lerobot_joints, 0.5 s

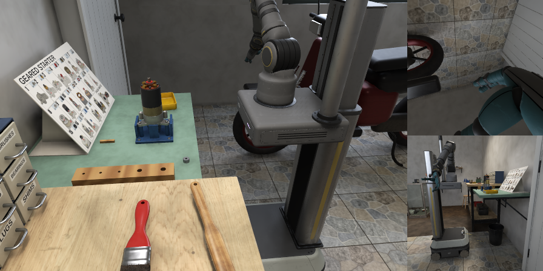R joints 76 42 -25 101 -54 -17 -60, -24 -578 930, -53 -80 -28, 67 -18 -72, 81, tips 13 -10 103, 20 88 105, 6 88 106. Torso joints 579. Base. Camera 406 919 1379, -8 -84 -53, -100 10 0
{"j1.pos": 76.1, "j2.pos": 41.8, "j3.pos": -25.0, "j4.pos": 100.6, "j5.pos": -54.5, "j6.pos": -16.6, "j7.pos": -59.6, "grip.pos": 100, "thumb_x.pos": 12.6, "thumb_y.pos": -9.9, "thumb_z.pos": 103.3, "index_x.pos": 20.4, "index_y.pos": 87.8, "index_z.pos": 104.8, "middle_x.pos": 5.6, "middle_y.pos": 88.0, "middle_z.pos": 105.7, "t1.pos": 578.7, "forward.pos": 0.0, "left.pos": 0.0, "turn_left.pos": 0.0}

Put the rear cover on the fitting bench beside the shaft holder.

{"j1.pos": 78.7, "j2.pos": 54.1, "j3.pos": -23.7, "j4.pos": 94.6, "j5.pos": -59.8, "j6.pos": -37.5, "j7.pos": -67.5, "grip.pos": 100, "thumb_x.pos": 12.7, "thumb_y.pos": -9.2, "thumb_z.pos": 103.7, "index_x.pos": 20.3, "index_y.pos": 87.8, "index_z.pos": 104.8, "middle_x.pos": 5.5, "middle_y.pos": 88.2, "middle_z.pos": 105.7, "t1.pos": 578.7, "forward.pos": 0.0, "left.pos": 0.0, "turn_left.pos": 0.0}
